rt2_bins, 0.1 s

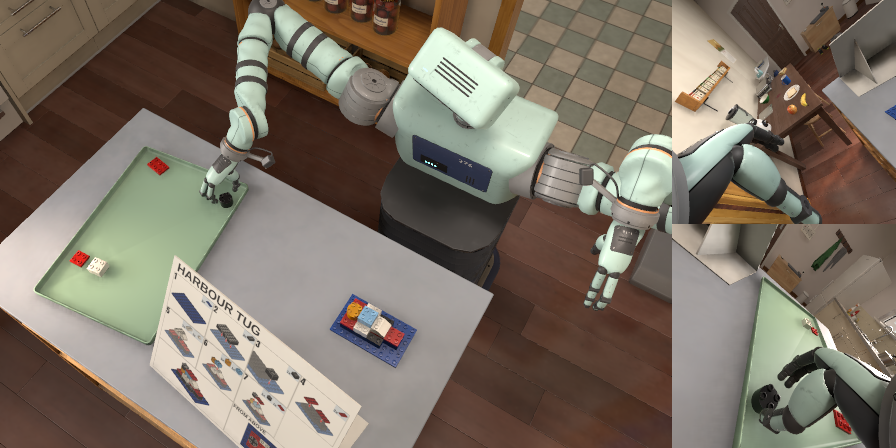R 413 -435 44, 0 0 -100, 90 -43 0, 40, tips 13 13 104, 18 65 105, 3 65 105. L 370 329 336, 0 0 -100, -97 -26 0, 81, tips 13 10 103, 18 -89 104, 3 -90 105. Base. Camera 945 186 1199, -44 -26 -86, -51 86 0

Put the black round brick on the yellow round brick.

0 129 128 124 128 128 128 127 128 128 128 128 128 128 128 128 128 128 128 128 128 128 128 0 128 128 128 128 128 128 128 128 128 128 128 128
